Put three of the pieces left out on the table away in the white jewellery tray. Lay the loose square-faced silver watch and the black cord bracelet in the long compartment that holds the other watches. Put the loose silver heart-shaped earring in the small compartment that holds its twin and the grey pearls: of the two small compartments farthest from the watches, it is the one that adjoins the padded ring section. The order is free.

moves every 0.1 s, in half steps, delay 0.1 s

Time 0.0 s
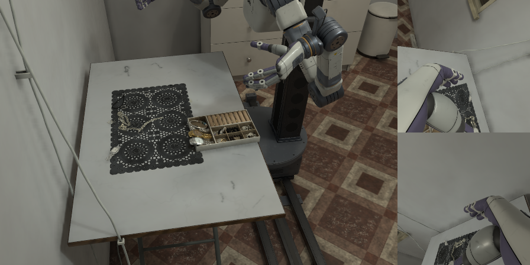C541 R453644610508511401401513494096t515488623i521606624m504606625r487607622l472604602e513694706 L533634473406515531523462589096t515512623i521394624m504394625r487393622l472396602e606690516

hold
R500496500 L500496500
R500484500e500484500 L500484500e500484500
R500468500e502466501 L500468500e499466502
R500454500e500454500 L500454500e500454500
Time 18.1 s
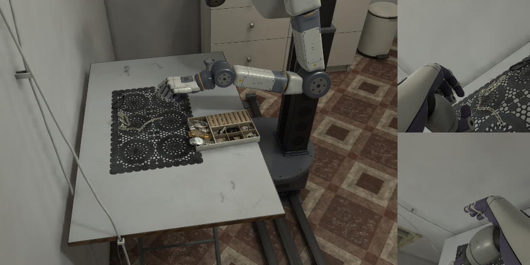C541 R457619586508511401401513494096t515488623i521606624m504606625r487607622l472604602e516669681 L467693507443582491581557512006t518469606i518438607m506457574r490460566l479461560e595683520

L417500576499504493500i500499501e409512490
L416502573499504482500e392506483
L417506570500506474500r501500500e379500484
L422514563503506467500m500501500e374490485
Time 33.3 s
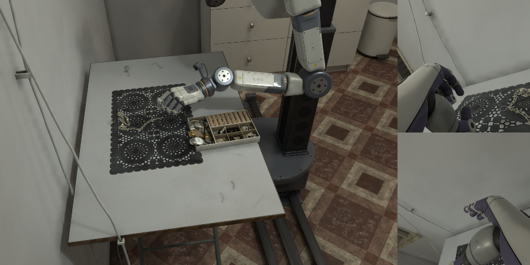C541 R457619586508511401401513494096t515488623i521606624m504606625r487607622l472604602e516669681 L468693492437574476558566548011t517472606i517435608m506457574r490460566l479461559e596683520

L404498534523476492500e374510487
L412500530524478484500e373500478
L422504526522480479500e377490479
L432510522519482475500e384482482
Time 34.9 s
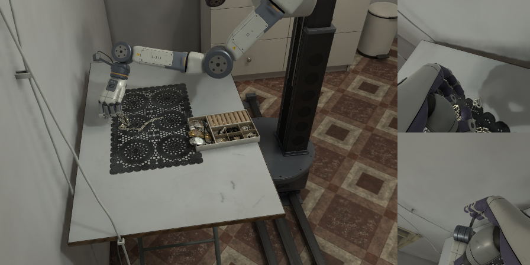C541 R456619586508511401401513494096t515488623i521606624m504606625r487607622l472604602e516669681 L420707507499600497539503592011t517472607i517435608m506457574r490460566l479461559e514663521

hold
hold
L494516500500504500500
L488532502500510500500
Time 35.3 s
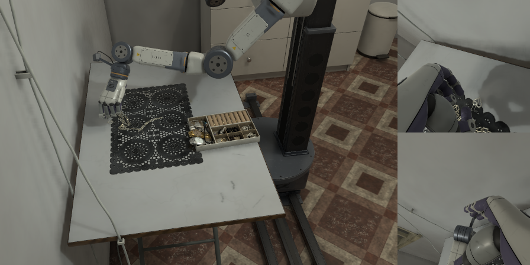C541 R457619586508511401401513494096t515488623i521606624m504606625r487607622l472604602e516669681 L420707507498600497539503592011t517472607i517435608m506457574r490460566l479461559e514663521

L488534502500510500500
L493526501
L497520501
L500518500
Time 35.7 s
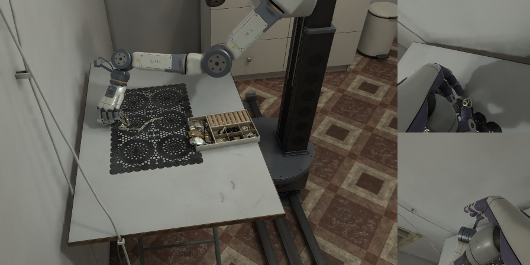C541 R456619586508511401401513494096t515488623i521606624m504606625r487607622l472604602e516669681 L418714507499600497544503590011t517472607i517435608m506457574r490460566l479461559e514663522

hold
L500504500
hold
Lt500495500i501505500
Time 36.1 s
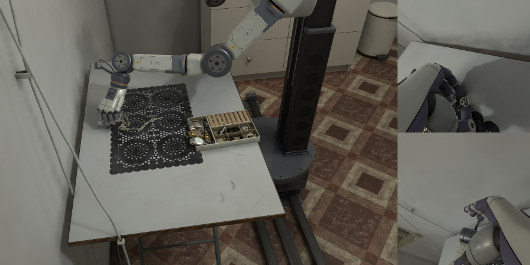C541 R457619586508511401401513494096t515488623i521606624m504606625r487607622l472604602e516669681 L418716507498600497544503590011t517472606i517435608m506457574r490460566l479461559e513663522

hold
Li501505500
Li500505500
Lt500498500i500505500
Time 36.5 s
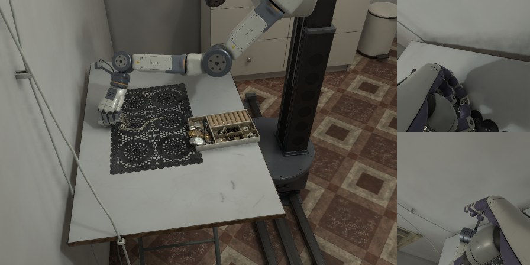C541 R457619586508511401401513494096t515488623i521606624m504606625r487607622l472604602e516669681 L418716507498600497544503590004t517467606i518440608m506457574r490460566l479461559e513663522

Lt500500499i500503498m500500499
Lt500496498i501506497m500500497r500500497l500500498
Ll501500497
L500500500500502500500m500500497r500500497
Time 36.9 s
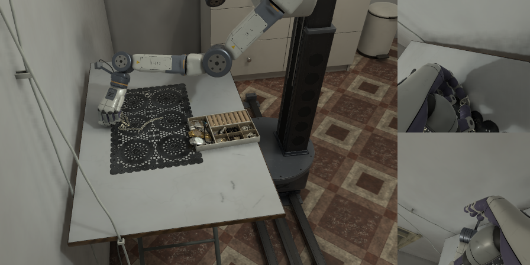C541 R457619586508511401401513494096t515488623i521606624m504606625r487607622l472604602e516669681 L418716507498600497544503590004t517468607i518441609m507457573r490460564l479461558e513663522

Lm500500497r500500497l501499497
hold
Lm500500497r500500497l500500498
Lm500500497r500500497l500500498
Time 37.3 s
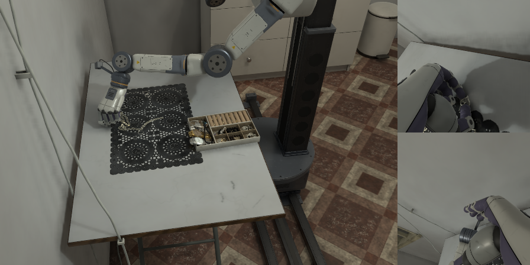C541 R457619586508511401401513494096t515488623i521606624m504606625r487607622l472604602e516669681 L418716507498600497544503590004t517468607i518441609m507457569r490460561l479460555e514663522

L500496500
L500488500m500500497r500499498
L500480500499500502500m500499498l500499499
L500472500498502506500
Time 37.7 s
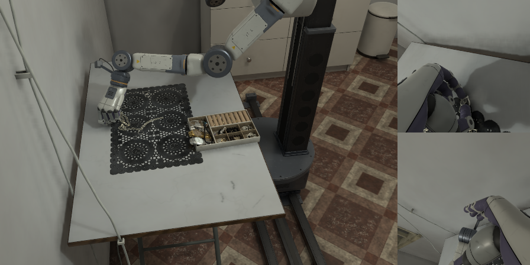C541 R456619586508511401401513494096t515488623i521606624m504606625r487607622l472604602e516669681 L418714507498600497544503590004t517468607i518441609m507457566r491459558l479460553e514663522

L504460500495506513500m500499499r499499499l500499499
L510444498492510520500
L528442496487514525500
L549454492486516529500
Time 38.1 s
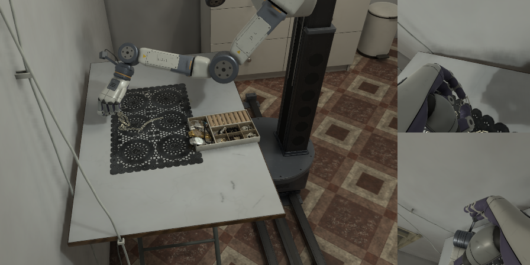C541 R456619586508511401401513494096t515488623i521606624m504606625r487607622l472604602e516669681 L419704507487599493548513587005t517468607i518441609m507455564r490458557l478459552e519667519

L572474489485518531500e610550437
L591490484483518532500e628542432
L603500482481520529500e639530432
L612502481481520525500e644514434
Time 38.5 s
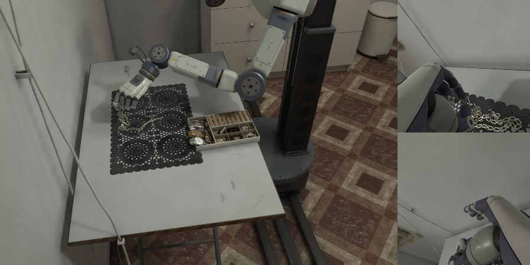C541 R456619586508511401401513494096t515488623i521606624m504606625r487607622l472604602e516669681 L435699504464592484554535577005t517468607i518441609m507455564r490458557l478459552e541677507

L612504479483518521500e640496435
L612504479484518517500e635478437
L613504478485518511500e628464436
L611502479487518505500e617450438
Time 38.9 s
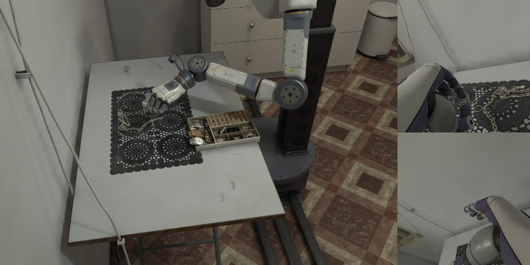C541 R457619586508511401401513494096t515488623i521606624m504606625r487607622l472604602e516669681 L459699500448583479557552564005t517468607i518441609m507455564r490458557l478459552e571676493

L609502478489518500500e608436439
L607502477489518495500e597420438
L607500477491516490500e583404437
L607500477494516484500e569388433
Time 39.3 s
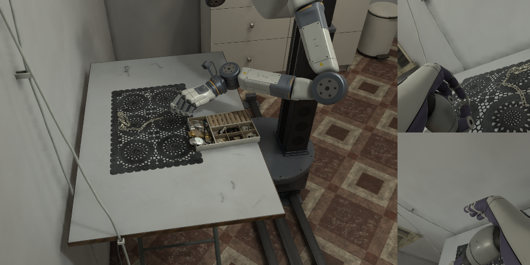C541 R457619586508511401401513494096t515488623i521606624m504606625r487607622l472604602e516669681 L482699495446582479565556551005t517468607i518441609m507455564r490458557l478459552e595663480

L605500476496518479500
L598500478499516476500e520358426
L584500481501514477500e477352425
L556500486501508483500e458386444
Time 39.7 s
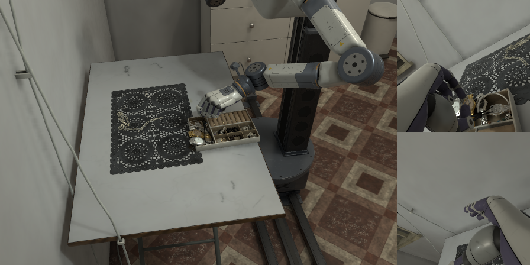C541 R457619586508511401401513494096t515488623i521606624m504606625r487607622l472604602e516669681 L504699491457589484579546541005t517468607i518441609m507455564r490458557l478459552e605636465

L531502493500504489500e453426463
L523502492499502491500e416426463
L523502492499502491500e355402459
L518500494501504492500e335406475
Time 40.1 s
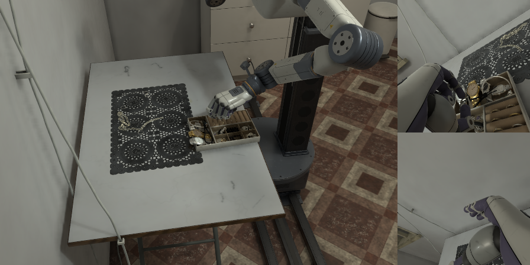C541 R457619586508511401401513494096t515488623i521606624m504606625r487607622l472604602e516669681 L512699489463592486584539537005t517468607i518441609m507455564r490458557l478459552e593615455

L515500495500504494500e384438493
L519498495500504494500e438458503
L522498494500502494500e462470504
L520498493499502493500e464470503
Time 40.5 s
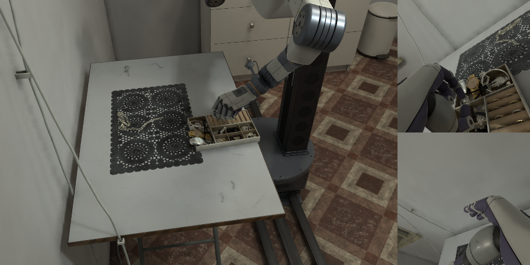C541 R456619586508511401401513494096t515488623i521606624m504606625r487607622l472604602e516669681 L516699489467594488587535535005t517468607i518441609m507455564r490458557l478459552e568600451

L531502493501506487500
L551504491505512476500
L568510493509516469500e449438518
L567522506507516466500e491464507
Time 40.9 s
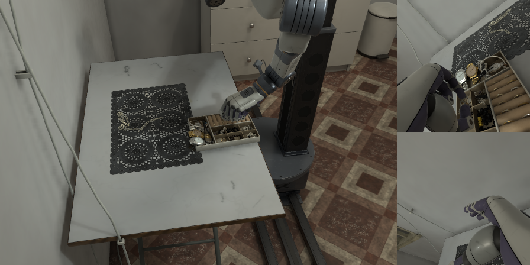C541 R456619586508511401401514494096t515488623i521606624m504606625r487607622l472604602e516669681 L525700487479597492593523530005t517468607i518441609m507455564r490458557l478459552e557591453

L555532519509514469500e520492498
L536532523508512475500e535508493
L519530521506508485500e536522491
L506528511e537528489
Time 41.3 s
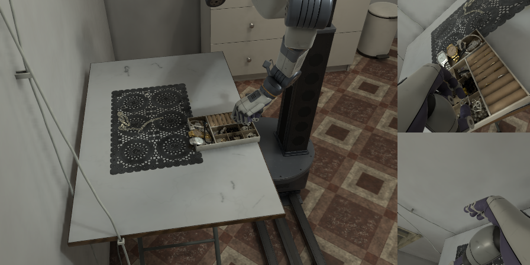C541 R457619586508511401401513494096t515488623i521606624m504606625r487607622l472604602e516669681 L536706491498600499598502521005t517468607i518441609m507455564r490458557l478459552e559588454

L501522503e529524493
Le514512497
L500502500501500498500
hold
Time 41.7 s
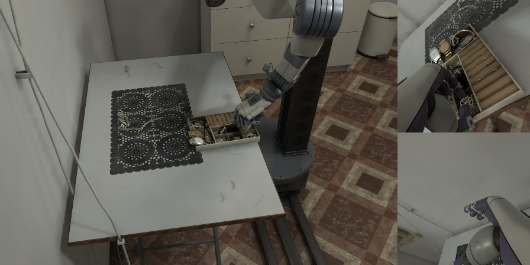C541 R457619586508511401401513494096t515488623i521606624m504606625r487607622l472604602e516669681 L537709492499600500598501521005t517468607i518441609m507455564r490458557l478459552e565593452

hold
Lt500498499i500503499
Lt500499500i500501500
Lt500502500i500498500
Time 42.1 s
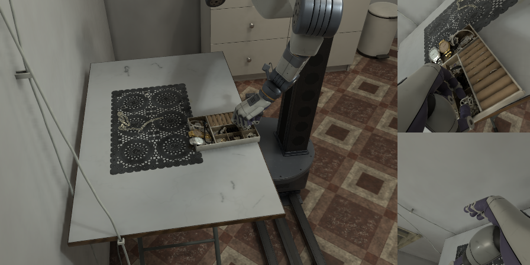C541 R457619586508511401401513494096t515488623i521606624m504606625r487607622l472604602e516669681 L537710492500600500598500521005t517468607i518441609m507455564r490458557l478459552e565592452

Lt500504501i500497500
Lt500503500
Lt500499499i499497499m500501504r500501504l500501503
L498490499t499507499i498490499m500501507
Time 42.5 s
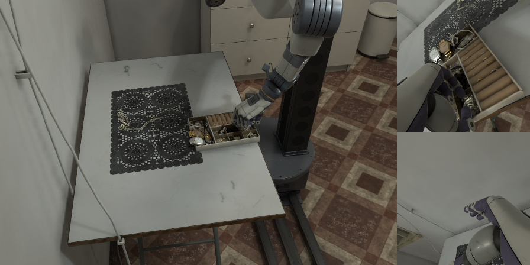C541 R457619586508511401401513494096t515488623i521606624m504606625r487607622l472604602e516669681 L537710492500600500598500521009t517471607i518438609m507455564r490458557l478459552e565592452

L496472494t498515504i497479505m500501507
L484454482t498519512i497472516m500500506r500500502l500500502
L467442460t499526517i499465514r500500502
L458444446498498506500t500528511r500500502l500500502
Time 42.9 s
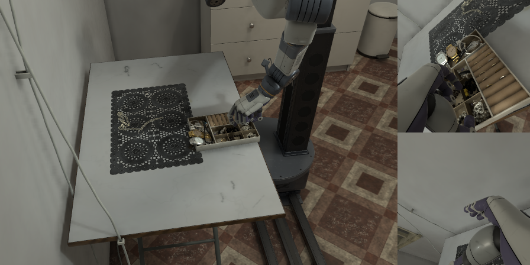C541 R457619586508511401401513494096t515488623i521606624m504606625r487607622l472604602e516669681 L534702489500600500598500521037t516486615i514412621m507457573r490459561l478460556e559585454

L460456440494492515500t502522504r500500502e489444521
L464468442491486522500t500511500r500500502l501500502e506478507
L461476438489482528500t499504499r500500502e519498495
L460480436488480530500r500500502e526512489
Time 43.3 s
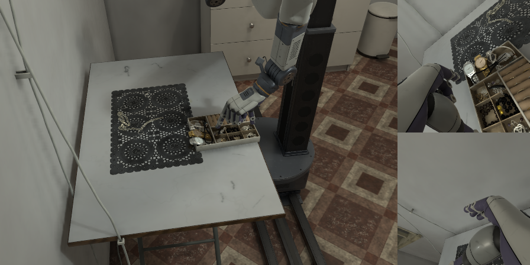C541 R457619586508511401401513494096t515488623i521606624m504606625r487607622l472604602e516669681 L525693476488599495595513527072t516512623i515394624m507456574r490459564l478460558e556572459

L461482436488480530500l500501501e524518488
L460480436488482530500
L460482436488482530500
L460482436488480530500l501500501
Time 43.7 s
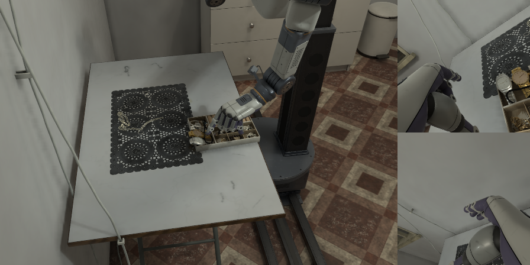C541 R456619586508511401401513494096t515488623i521606624m504606625r487607622l472604602e516669681 L515689462469593483585536538072t515512622i515394624m507456574r490459565l478461559e561575457

L463484439486480529500
L466484447487484525500
L475488461492490518500
L484494476495494511500
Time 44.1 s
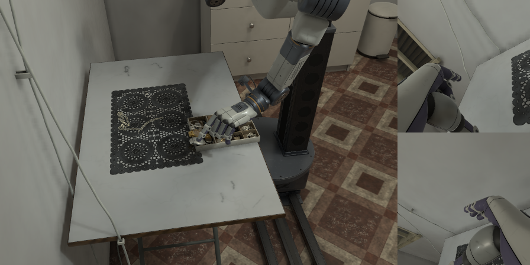C541 R457619586508511401401513494096t515488623i521606624m504606625r487607622l472604602e516669681 L507685449454584471572554544072t515512622i515394624m507456574r490459566l479461560e568582454

L494498489498496506500
hold
hold
hold
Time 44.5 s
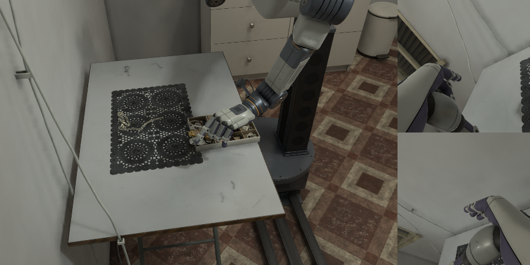C541 R457619586508511401401513494096t515488623i521606624m504606625r487607622l472604602e516669681 L506684447452582469568557545072t515512622i515394624m507456574r490459566l479461560e569584453

hold
hold
hold
hold
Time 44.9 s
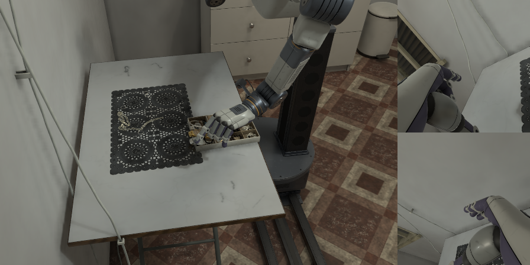C541 R457619586508511401401513494096t515488623i521606624m504606625r487607622l472604602e516669681 L506684447452582469568557545072t515512622i515394624m507456574r490459566l479461560e569584453

hold
hold
hold
hold
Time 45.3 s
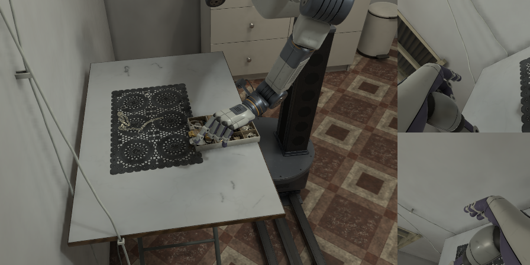C541 R457619586508511401401513494096t515488623i521606624m504606625r487607622l472604602e516669681 L506684447452582469568557545072t515512622i515394624m507456574r490459566l479461560e569584453

hold
hold
hold
hold
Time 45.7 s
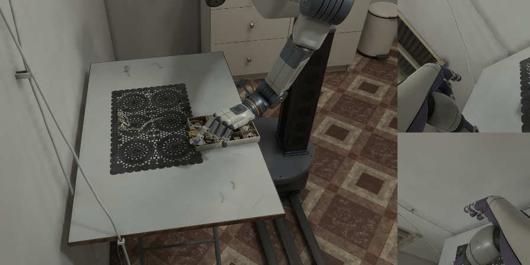C541 R457619586508511401401513494096t515488623i521606624m504606625r487607622l472604602e516669681 L506684447452582469568557545072t515512622i515394624m507456574r490459566l479461560e569584453

done
